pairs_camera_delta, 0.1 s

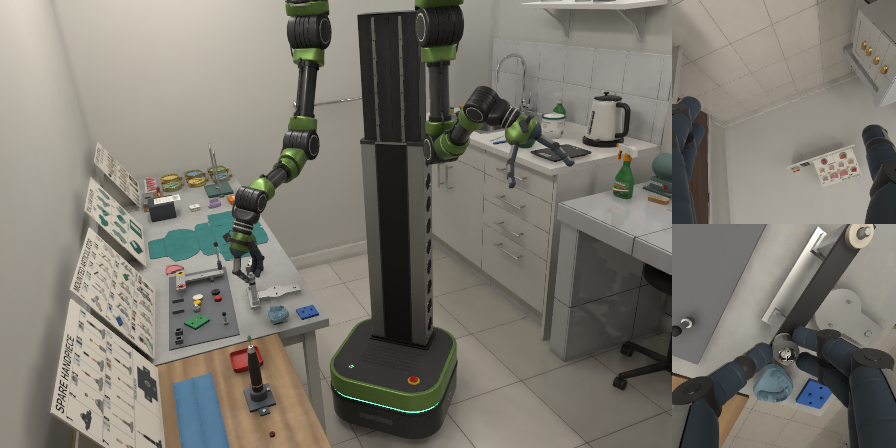R -261 156 1668, 14 87 47, 58 -46 67, 17, tips 0 -18 146, 12 16 147, -12 17 147. L 520 -134 1393, 31 93 -21, 93 -34 -16, 126, tips 0 75 145, 12 -74 147, -12 -74 147. Base. Camera 1705, -8 -91 -40

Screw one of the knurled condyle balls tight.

R: position x=-1 y=+0 z=+1 rotation rx=+1.7 ry=+19.2 rz=+8.4 grip=-8 thumb thumb_x=+0 thumb_y=+5 thumb_z=+0 index index_x=+0 index_y=-6 index_z=+0 middle middle_x=+0 middle_y=-5 middle_z=+0 | L: position x=+0 y=+0 z=+0 index index_x=+0 index_y=+0 index_z=+0 middle middle_x=+0 middle_y=+0 middle_z=+0 | base forward=+0 left=+0 turn_left=+0.0
